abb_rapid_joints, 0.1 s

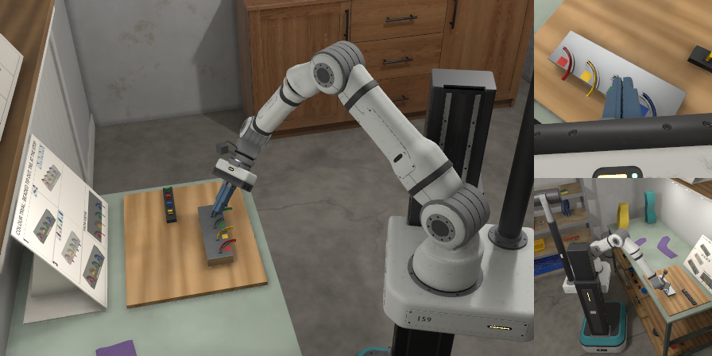R joints 122 47 94 -123 -58 -130, -113 -574 861, 61 -36 -70, -52 -85 -2, 1. Torso joints 467. Base. Camera 1151 -165 1877, -80 -17 -57, -19 98 -4
MoveAbsJ [122.1,47.2,93.7,-122.7,-57.7,-130.4], vmax, fine, tool0;
g_MoveTo 0.6;
Set_torso [467.3];
Set_base [0.0,0.0,0.0];

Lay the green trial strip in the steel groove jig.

MoveAbsJ [121.7,51.4,87.8,-126.8,-65.2,-134.7], vmax, fine, tool0;
g_MoveTo 0.0;
